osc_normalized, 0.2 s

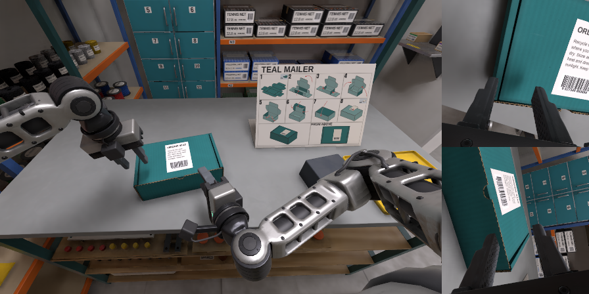R 384 -47 123, 95 21 -23, 24 0 97, 40. L 477 121 138, 13 -13 -98, 1 -99 13, 40. Base. Head -15 45. Camera 119 -20 500, 68 -18 -71, -26 -97 0

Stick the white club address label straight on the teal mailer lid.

[0.000, 0.000, 0.000, 0.000, 0.000, 0.000, 0.27, 0.000, 0.038, 0.003, -0.012, -0.011, 0.003, 0.27, 0.000, 0.000, 0.000, 0.000, 0.000]
